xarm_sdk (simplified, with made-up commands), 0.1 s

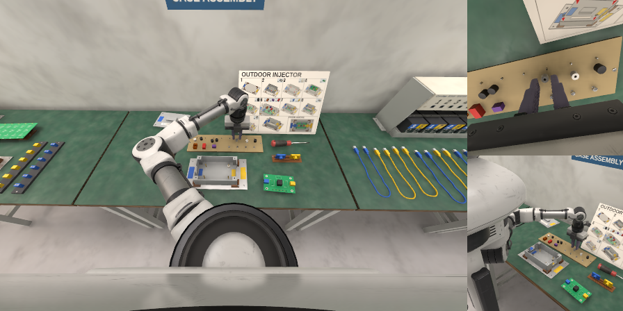R 770 -16 40, 1 0 -100, -1 -100 0, 21. Base. Head 0 55. Camera 242 0 629, 57 0 -82, 0 -100 0
arm.set_servo_cartesian([770.3, -15.7, 40.1, -179.9, -0.3, -0.8])
arm.set_gripper_position(159)
base.move(0.0, 0.0, 0.0)
head.move(0.0, 55.0)

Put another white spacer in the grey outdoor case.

arm.set_servo_cartesian([770.3, -15.7, 37.1, -179.9, -0.3, -0.8])
base.move(0.0, -0.1, 0.0)
head.move(0.0, 54.9)
